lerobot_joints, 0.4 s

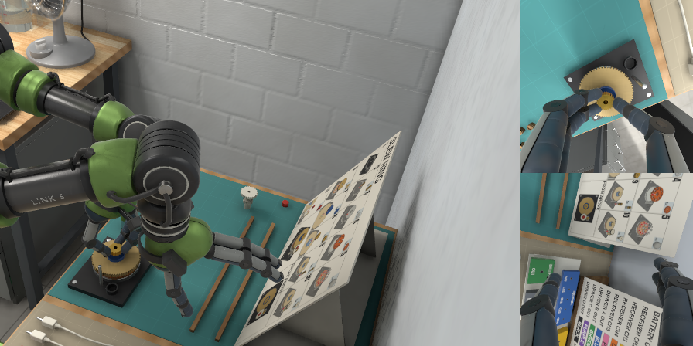R joints -17 20 88 0 -109 0, 640 -47 234, 59 19 -78, 75 23 62, 126, tips 0 -75 146, 12 74 147, -12 74 147. L joints -7 -4 89 35 -105 62, 386 121 62, 1 0 -100, -62 -79 0, 14, tips 0 17 144, 12 -14 146, -12 -13 147. Torso joints 839. Camera 736 -551 854, -11 77 -62, 97 23 11
{"right_j1.pos": -17.1, "right_j2.pos": 19.5, "right_j3.pos": 87.7, "right_j4.pos": 0.2, "right_j5.pos": -108.6, "right_j6.pos": -0.5, "right_grip.pos": 100, "right_thumb_x.pos": 0.0, "right_thumb_y.pos": -74.9, "right_thumb_z.pos": 145.6, "right_index_x.pos": 11.5, "right_index_y.pos": 73.7, "right_index_z.pos": 146.7, "right_middle_x.pos": -11.5, "right_middle_y.pos": 73.7, "right_middle_z.pos": 146.7, "left_j1.pos": -7.4, "left_j2.pos": -4.1, "left_j3.pos": 89.4, "left_j4.pos": 34.8, "left_j5.pos": -104.9, "left_j6.pos": 62.3, "left_grip.pos": 11, "left_thumb_x.pos": 0.0, "left_thumb_y.pos": 17.1, "left_thumb_z.pos": 144.4, "left_index_x.pos": 11.5, "left_index_y.pos": -14.5, "left_index_z.pos": 146.3, "left_middle_x.pos": -11.5, "left_middle_y.pos": -12.9, "left_middle_z.pos": 146.7, "t1.pos": 839.0}

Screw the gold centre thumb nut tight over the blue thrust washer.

{"right_j1.pos": -17.1, "right_j2.pos": 19.4, "right_j3.pos": 87.9, "right_j4.pos": 0.2, "right_j5.pos": -108.6, "right_j6.pos": -0.5, "right_grip.pos": 100, "right_thumb_x.pos": 0.0, "right_thumb_y.pos": -74.8, "right_thumb_z.pos": 145.6, "right_index_x.pos": 11.5, "right_index_y.pos": 73.6, "right_index_z.pos": 146.8, "right_middle_x.pos": -11.5, "right_middle_y.pos": 73.6, "right_middle_z.pos": 146.7, "left_j1.pos": -5.8, "left_j2.pos": -9.4, "left_j3.pos": 94.6, "left_j4.pos": 40.2, "left_j5.pos": -87.0, "left_j6.pos": 85.8, "left_grip.pos": 13, "left_thumb_x.pos": 0.0, "left_thumb_y.pos": 18.7, "left_thumb_z.pos": 144.4, "left_index_x.pos": 11.5, "left_index_y.pos": -15.5, "left_index_z.pos": 146.2, "left_middle_x.pos": -11.5, "left_middle_y.pos": -13.5, "left_middle_z.pos": 146.5, "t1.pos": 839.0}
